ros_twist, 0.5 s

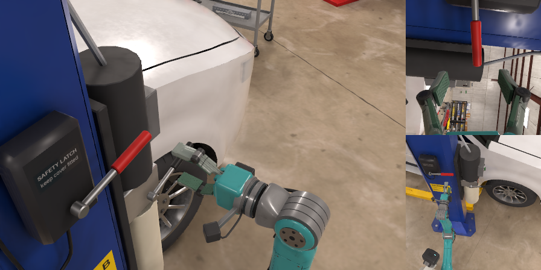R 921 378 1667, 90 44 0, -6 13 99, 76. Camera 465 618 2194, 64 -40 -66, -53 -85 1

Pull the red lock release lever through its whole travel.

twist: {linear: {x: -0.002, y: 0.007, z: 0.009}, angular: {x: -0.01, y: 0.00, z: 0.00}}
gripper: {position: 0.076}
